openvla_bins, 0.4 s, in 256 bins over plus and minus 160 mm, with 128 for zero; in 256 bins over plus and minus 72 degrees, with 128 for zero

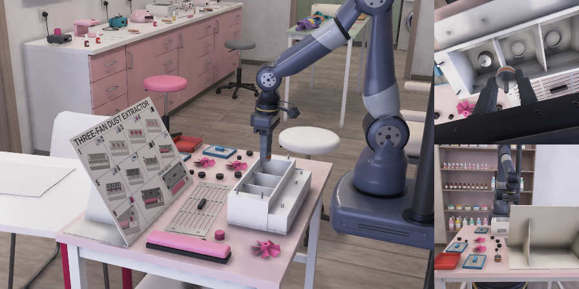R 140 21 1555, -1 93 36, -35 34 -87, 30. Base. Camera 718, 2 -94 -35

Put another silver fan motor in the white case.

125 154 115 128 128 128 51 128 128 128
